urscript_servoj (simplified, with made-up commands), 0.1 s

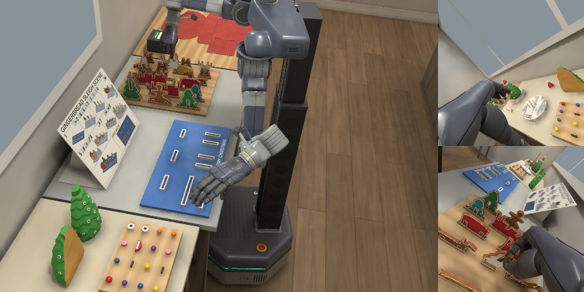R joints 15 90 121 71 -90 -97 -165, 392 -419 949, 0 0 -100, 19 98 0, 0, tips 15 37 125, 16 55 126, 6 44 69, -10 42 61, -21 40 55. L joints 91 44 3 92 50 -89 -37, 232 696 1170, 39 28 -88, -73 -49 -48, 96, tips 15 12 123, 21 -106 124, 4 -106 125, -13 -107 122, -28 -104 102. Torso joints 675. Base. Camera 283 1578 2128, -6 -75 -66, -100 2 6
right: servoj([0.2689, 1.5687, 2.1100, 1.2382, -1.5732, -1.6881, -2.8755])
right: rq_move(255)
right: set_thumb([0.015, 0.037, 0.125])
right: set_index([0.016, 0.055, 0.126])
right: set_middle([0.006, 0.044, 0.069])
right: set_ring([-0.010, 0.042, 0.061])
right: set_little([-0.021, 0.040, 0.055])
left: servoj([1.5946, 0.7685, 0.0439, 1.6117, 0.8735, -1.5583, -0.6512])
left: rq_move(0)
left: set_thumb([0.015, 0.012, 0.123])
left: set_index([0.021, -0.106, 0.124])
left: set_middle([0.004, -0.106, 0.125])
left: set_ring([-0.013, -0.107, 0.122])
left: set_little([-0.028, -0.104, 0.102])
set_torso([0.675])
set_base([0.000, 0.000, 0.0000])

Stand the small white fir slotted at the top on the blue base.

right: servoj([0.2657, 1.5770, 2.1044, 1.2438, -1.5766, -1.6955, -2.8743])
right: set_thumb([0.017, 0.043, 0.123])
right: set_index([0.017, 0.050, 0.124])
right: set_middle([0.006, 0.043, 0.069])
right: set_ring([-0.010, 0.041, 0.061])
